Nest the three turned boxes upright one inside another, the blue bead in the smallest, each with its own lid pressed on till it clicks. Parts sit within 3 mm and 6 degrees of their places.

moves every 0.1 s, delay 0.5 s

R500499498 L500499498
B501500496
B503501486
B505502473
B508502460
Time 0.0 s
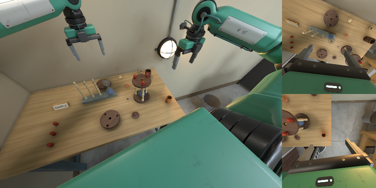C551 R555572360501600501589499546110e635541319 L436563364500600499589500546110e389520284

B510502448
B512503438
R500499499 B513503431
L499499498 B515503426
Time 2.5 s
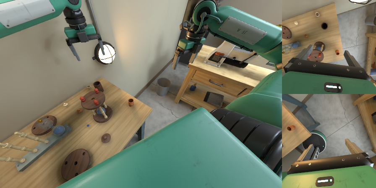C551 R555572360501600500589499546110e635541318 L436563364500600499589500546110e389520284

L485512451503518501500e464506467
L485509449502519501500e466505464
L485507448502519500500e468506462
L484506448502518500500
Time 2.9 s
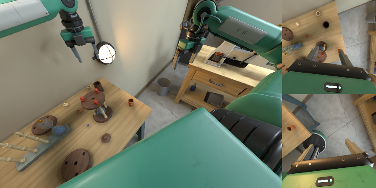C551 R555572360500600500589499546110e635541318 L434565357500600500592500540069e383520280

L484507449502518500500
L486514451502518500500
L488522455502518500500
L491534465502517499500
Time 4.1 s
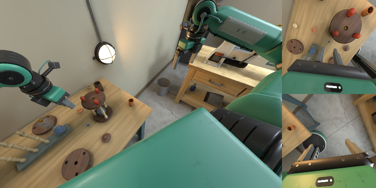C551 R555572361500600500589499546110e636541319 L419592306505599512594500465030e348539237

L500536498501507499500
L500523499
L500513499
L500505499
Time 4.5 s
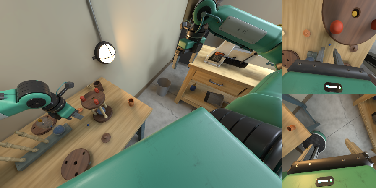C551 R555571361501600500589499546110e635541319 L419614305508599513585500447030e346550236

hold
hold
hold
hold
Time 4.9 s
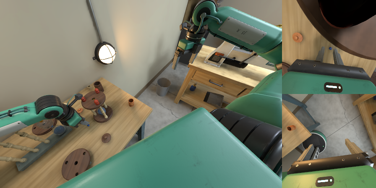C551 R555572361501600500589499546110e636541319 L419631305511598514579500438030e346559235

hold
L500498499
hold
hold
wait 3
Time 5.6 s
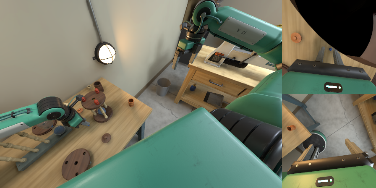C551 R555572361501600500589499546110e636541319 L419632305511598514579500438030e346560235

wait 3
L501505495
L502512492
L502515493
L501513495
L501510497
L500506498
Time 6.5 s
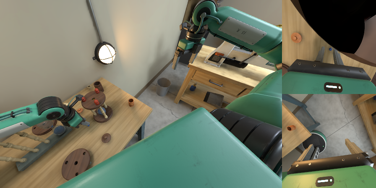C551 R555572361501600500589499546110e636541319 L419632305511598514579500438030e346560235

L500503499
hold
hold
L500499499500500500470
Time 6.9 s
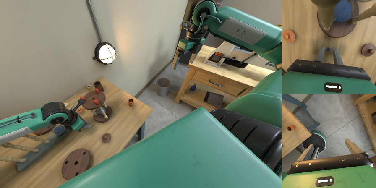C551 R555572361501600500589499546110e636541319 L420638302511598514579500438030e346563235

hold
hold
hold
hold
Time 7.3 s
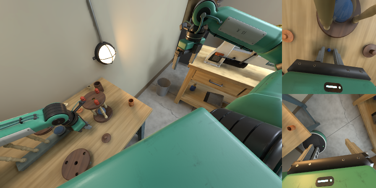C551 R555572361501600500589499546110e636541319 L420640302511598514579500438030e346564235

hold
L500491499500499500500
L499481499500497500500
L498470499500493500500e499483499
L497462499500489500500
L494456500500486500500
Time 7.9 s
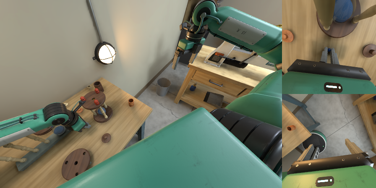C551 R555572361501600500589499546110e636541319 L420640302511598514579500438011e346564235

L491453501500485500500
L485453505500485500500
L480457511500485500500e500479495
L475468521500484500500e501482500
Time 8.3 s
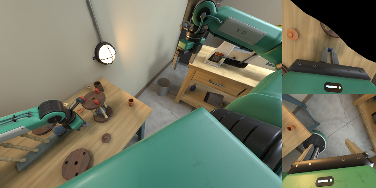C551 R555572361501600500589499546110e636541319 L420632302510598514582500443011e346560234

L472480530500484500500
L473492537500484500500
L476502541500484500500
L480509544501484500500
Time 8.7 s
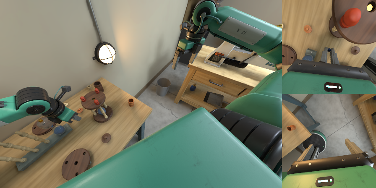C551 R555572361501600500589499546110e636541319 L416613304507598516592500461011e345551231

L483512545501484501500e511504532
L487514545501484501500e513504534
L489515545501485500500e515506535
L492516545501485500500e518507537
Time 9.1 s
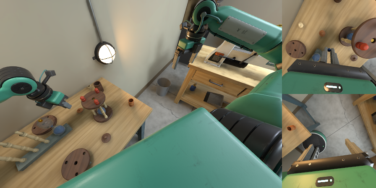C551 R555572361501600500589499546110e635541319 L404603316503599517599499484011e346546233

L494516546501484500500
L497516547501484501500
L500516547501484501500
L503516546501484500500
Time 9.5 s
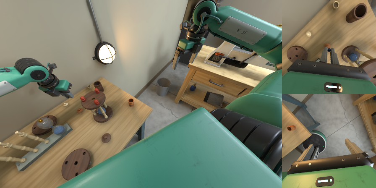C551 R555572361501600500589499546110e636541319 L397608335499599517600500508011e350548246

L505516544501485500500
L507516537501489500500e532508535
Re500499501 L507515528501493501500e528508527
L505512516501496501500
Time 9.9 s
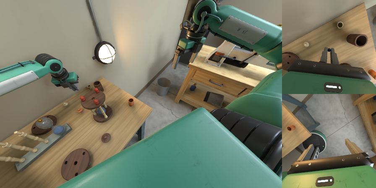C551 R556571360501600500589499546110e636541319 L394615355495599516595500531011e359551262

L503509506
L500506500
hold
hold
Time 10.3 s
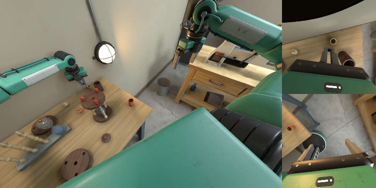C551 R556571360501600500589499546110e635541318 L396621373492599515587500550011e372555277

hold
hold
hold
hold
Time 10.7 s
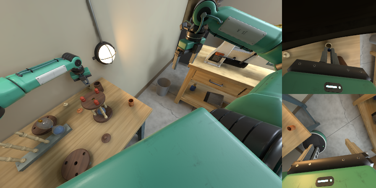C551 R555572360501600500589499546110e635542319 L397626378491598515585500553011e376558281

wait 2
L499505500
L497512501
L497515501
L498513500
L500510499
L500507499500500500510
L500503499500500500508
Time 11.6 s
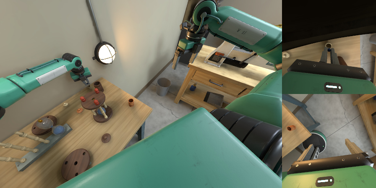C551 R555572360500600500589499546110e635542319 L397627378491598515585500553011e376559282

hold
hold
hold
hold
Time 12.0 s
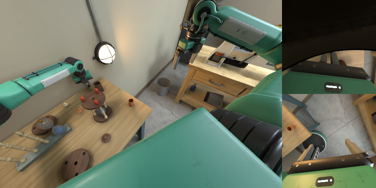C551 R555572360501600500589499546110e635542319 L396633379491598515585500553011e377562282

L499499499
L499495498
L499488496500499499500
L498482492500498499511
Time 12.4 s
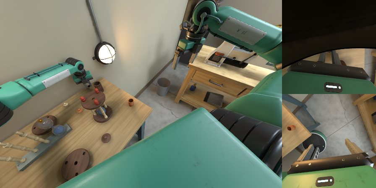C551 R555572360500600500589499546110e635542319 L396634379491598515585500553019e377563283

L495481483499496499500e488488489
L492482472499494499500e481485483
L486485464498493499500
L481489460498492498500
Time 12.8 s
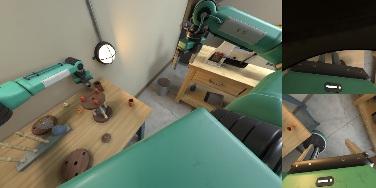C551 R555572360501600500589499546110e635542318 L396633379491599514585500553019e377562282

L478494459498492498500
L475495460498492498500
L473496461498492498500
L472498463498491498500e480497469
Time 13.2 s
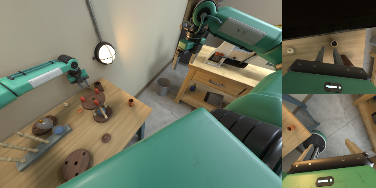C551 R555573360500600500589499546110e635542318 L394626371491599513581500559030e371558277

L470501465498491498500e482497471
L468505469498492498500
L472511479498494498500
L480516489498495499500
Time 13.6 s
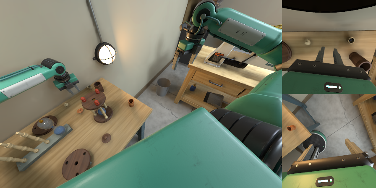C551 R555573360500600500589499546110e636542319 L384624354492599509573499568030e360556263

L490514496
L497510498500499500500
L500505499
hold
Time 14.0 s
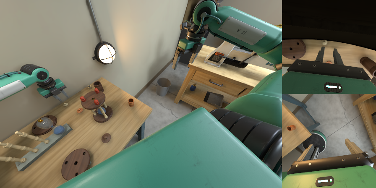C551 R556572360500600500589499546110e636542319 L371624341494600506565499576030e352555250

hold
hold
hold
hold
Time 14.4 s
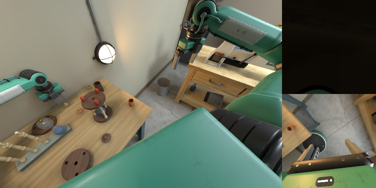C551 R556572360501600500589499546110e636542319 L368630339495600504562500579030e351558247

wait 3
L500504498
L501509498
L501511498
L500510499
L500508499
L500505499
L500502499
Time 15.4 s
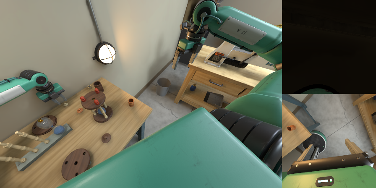C551 R556572360501600500589499546110e636542319 L368630339495600505562500579030e351558247

hold
L500499499500500500470
hold
hold
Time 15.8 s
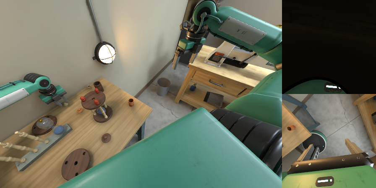C551 R556572360501600500589499546110e636542319 L368635339495600504562500579030e351561248

hold
hold
hold
L500491499
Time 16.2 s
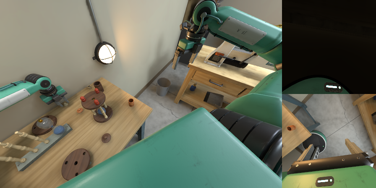C551 R556572360501600500589499546110e636542319 L368636339495600504562500579023e351561248

L502481500e500488501
L507471502
L515467506
L524469514
L531475522
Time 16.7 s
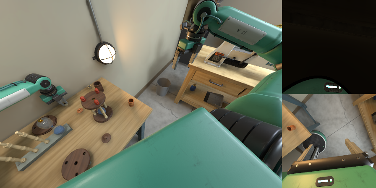C551 R556572360501600500589499546110e636542319 L368635339495600504562500579011e351561248

L534483529
L533490534e524495538
L530496538
L527500540
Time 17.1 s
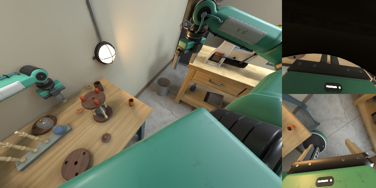C551 R556571360501600500589499546110e636542319 L372623341495600505562500579011e351555249

L523505542
L518507542
L512510536
L506514526
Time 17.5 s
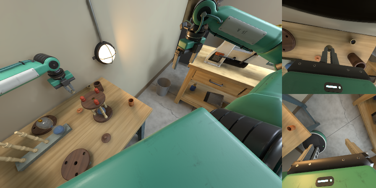C551 R556571360501600500589499546110e636542319 L386617355495600504562500579011e359552262

L501513514
L499509505
L499505500
hold
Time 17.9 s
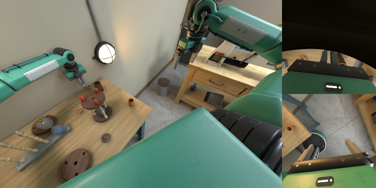C551 R555571360501600500589499546110e635542319 L395619373495600504562500579011e373554279

hold
hold
hold
hold
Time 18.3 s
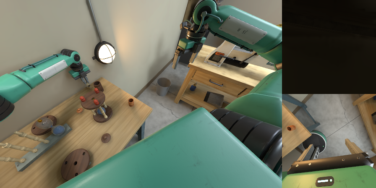C551 R555571360501600500589499546110e635542319 L396624379495600504562500579011e381558285

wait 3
L499503499e504499503
L499507499
L500508499
L500508499
L500506499
L500505498
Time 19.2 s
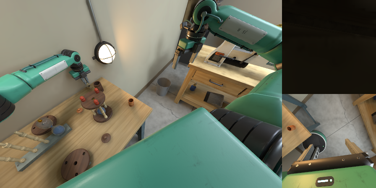C551 R555571360501600500589499546110e635542319 L396625379495600504562500579011e381559285

L500503498
L500502499
L500501499
hold
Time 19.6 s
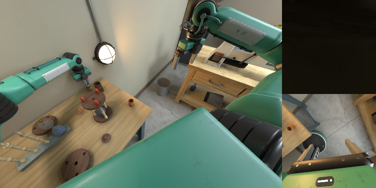C551 R555572360501600500589499546110e636542318 L396629379495600504562500579011e381560286

hold
hold
hold
L500502499
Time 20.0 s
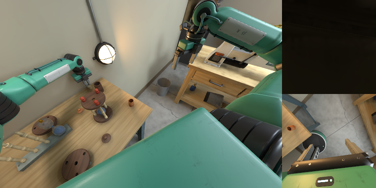C551 R555572360501600500589499546110e636542319 L396631379495600504562500579011e382561286

L500505499
L500506498
L499508498
L499509498
L500506498
L500499498
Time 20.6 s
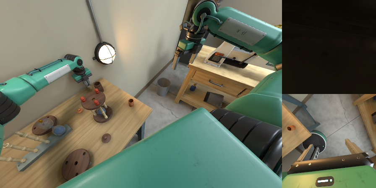C551 R555572360500600500589499546110e635542319 L396632379495600504562500579011e382562286

L499492498
L499486498
L500483498
L501487498
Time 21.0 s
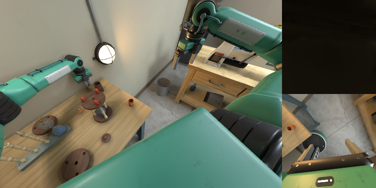C551 R555572361500600500589499546110e635542319 L396632379494600505562500578011e382563286

L500492499
L499496499
hold
hold
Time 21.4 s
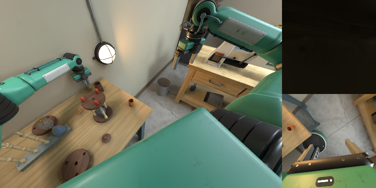C551 R555572360501600500589499546110e636542318 L396629379495600504562500579011e381561285

hold
hold
L500489499
L500479498
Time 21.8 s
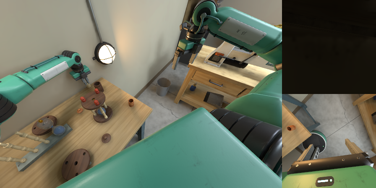C551 R555572360501600500589499546110e636542318 L396626379495600504562500579011e381560285

L502467497e499482500
L507461495500501500500e500479500
L519460490500503500500e499479499
L530465484500505500500e498481498
L540474480500507500500
L545483478500508500500
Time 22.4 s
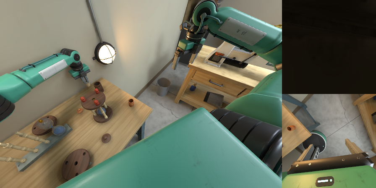C551 R555572360501600500589499546110e636542318 L396622379495600505562500578011e381558285

L548492477499509499500
L548495477499509499500
L549498476500508500500e507495505
L549499476500508500500
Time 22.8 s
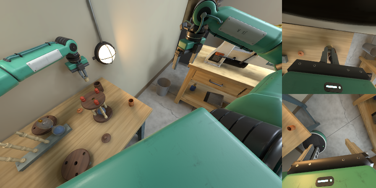C551 R555572360501600500589499546110e635542319 L404606375494600505565500576011e379548284

L549500476500509499500
L549501477500509499500
L548502477500508500500
L548503477499508500500e520499514
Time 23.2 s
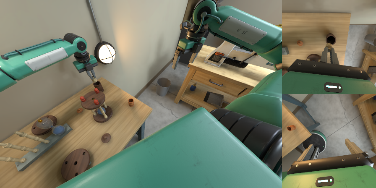C551 R555572360501600500589499546110e635542319 L423601366495600505574500567011e379545283

L549504477500508499500e521499514
L549505476500509499500
L548507476500509500500
L545509478500508500500
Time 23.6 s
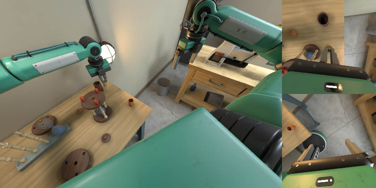C551 R555571360501600500589499546110e635542319 L444601357496600506582500557011e382544286

L537513482500506500500
L527516487500504499500
L514514492500503499500
L504511496
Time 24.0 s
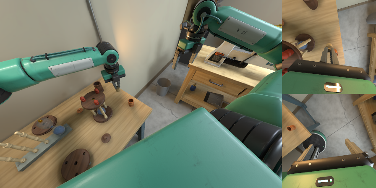C551 R555572360500600500589499546110e635542319 L465604348497600506588500547011e391544292

L500506498
hold
hold
hold
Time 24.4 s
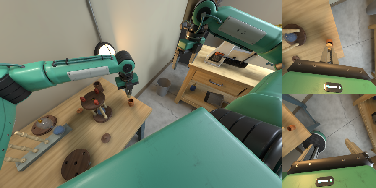C551 R555572360500600500589499546110e635541319 L481609340497600507592500538011e399547297

hold
hold
hold
hold
L498504499
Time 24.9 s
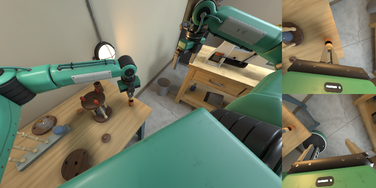C551 R555572360501600500589499546110e635542319 L483613340498600507593500537011e400549297

L497510499e500502500
L498512499e502503501
L499511498e502505501
L500508498e501507501
L499505499
L499503499
L500504498
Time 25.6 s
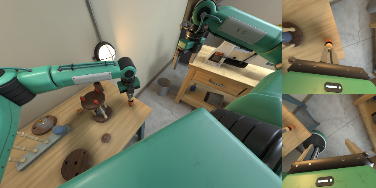C551 R555572360501600500589499546110e635541319 L482615340498600507593500537011e400549297

L500501499
hold
hold
hold
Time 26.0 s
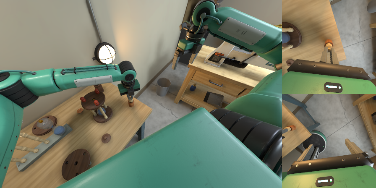C551 R555572360500600500589499546110e635542319 L482620340498600507593500537011e400552297

hold
L499505499
L500512499
L500515498
L500513498
L500510498
L500506499500500500510
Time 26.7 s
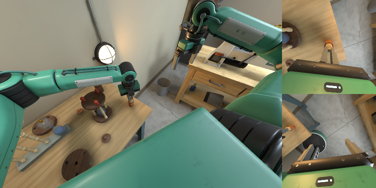C551 R555572360501600500589499546110e635542319 L482620340498600507593500537011e400553297

L499503499500500500507
hold
hold
hold
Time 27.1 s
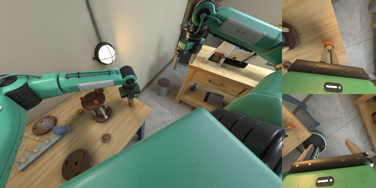C551 R555572360501600500589499546110e635542319 L482626340498600506593500537011e400556297

hold
L500499499
L499495500
L496488503
